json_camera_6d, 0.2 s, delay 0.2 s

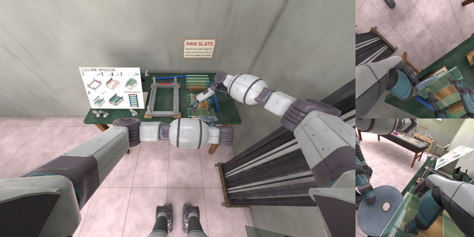R 173 -63 879, 0 73 68, -99 8 -8, 90, tips 21 -1 153, 34 111 155, 10 109 153. L 230 21 797, 13 -65 74, -4 -75 -66, 0, tips 19 -47 153, 33 -66 154, 9 -67 154. Base. Head 0 54. Camera 726, 0 -58 -81
{"right": {"position": [0.173, -0.063, 0.879], "rotation": [0.113, 0.678, -0.726, -0.994, 0.076, -0.084], "gripper": 0.090, "thumb": [0.021, -0.001, 0.153], "index": [0.034, 0.111, 0.155], "middle": [0.010, 0.109, 0.153]}, "left": {"position": [0.230, 0.021, 0.797], "rotation": [-0.990, -0.059, 0.127, -0.039, -0.754, -0.656], "gripper": 0.000, "thumb": [0.019, -0.047, 0.153], "index": [0.033, -0.066, 0.154], "middle": [0.009, -0.067, 0.154]}, "base": [0.000, 0.000, 0.000], "head": [0.002, 0.951]}

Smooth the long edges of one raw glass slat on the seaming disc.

{"right": {"position": [0.176, -0.042, 0.897], "rotation": [0.114, 0.656, -0.746, -0.993, 0.063, -0.096], "gripper": 0.075, "thumb": [0.022, 0.007, 0.154], "index": [0.034, 0.111, 0.155], "middle": [0.009, 0.111, 0.155]}, "left": {"position": [0.266, 0.020, 0.801], "rotation": [-0.989, -0.068, 0.129, -0.015, -0.832, -0.554], "gripper": 0.000, "thumb": [0.023, -0.077, 0.141], "index": [0.030, -0.051, 0.148], "middle": [0.008, -0.054, 0.147]}, "base": [0.000, 0.000, 0.000], "head": [0.002, 0.951]}
